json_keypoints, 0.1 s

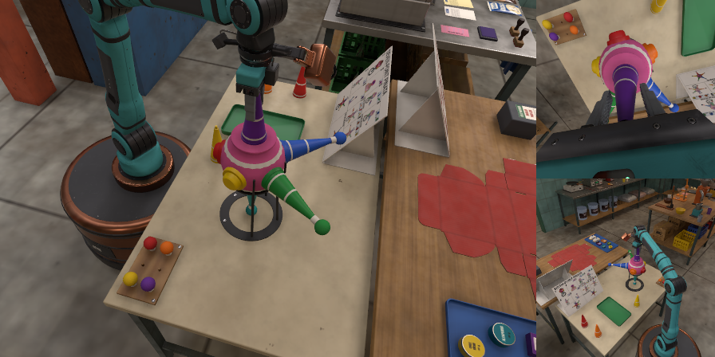R 382 -540 426, 0 0 -100, 59 81 0, 49. Base. Camera 179 -1126 928, 25 59 -77, 94 -33 6
{"arm": {"points": [381.7, -539.4, 545.9, 361.8, -567.8, 425.9, 402.4, -511.7, 425.9]}, "base": [0.0, 0.0, 0.000]}

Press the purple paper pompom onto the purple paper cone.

{"arm": {"points": [381.2, -539.4, 584.5, 361.3, -567.8, 464.5, 401.9, -511.7, 464.5]}, "base": [0.1, -0.1, 0.000]}
